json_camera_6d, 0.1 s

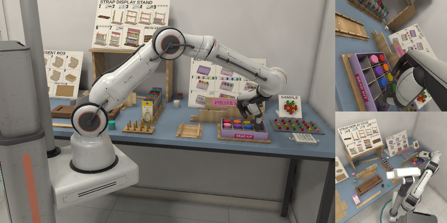R 364 43 1325, 21 80 56, -39 -46 80, 16, tips 25 40 155, 24 93 156, 9 62 104, -14 59 90, -31 57 82. Base. Camera 543, 1 -94 -34
{"arm": {"position": [0.364, 0.043, 1.325], "rotation": [-0.897, 0.384, -0.220, -0.392, -0.458, 0.798], "gripper": 0.016, "thumb": [0.025, 0.040, 0.155], "index": [0.024, 0.093, 0.156], "middle": [0.009, 0.062, 0.104], "ring": [-0.014, 0.059, 0.090], "little": [-0.031, 0.057, 0.082]}, "base": [0.000, 0.000, 0.000]}

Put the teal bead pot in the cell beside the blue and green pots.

{"arm": {"position": [0.332, 0.019, 1.319], "rotation": [-0.901, 0.350, -0.257, -0.403, -0.452, 0.796], "gripper": 0.017, "thumb": [0.025, 0.039, 0.155], "index": [0.024, 0.093, 0.156], "middle": [0.009, 0.062, 0.105], "ring": [-0.014, 0.059, 0.091], "little": [-0.031, 0.056, 0.083]}, "base": [0.000, 0.000, 0.000]}
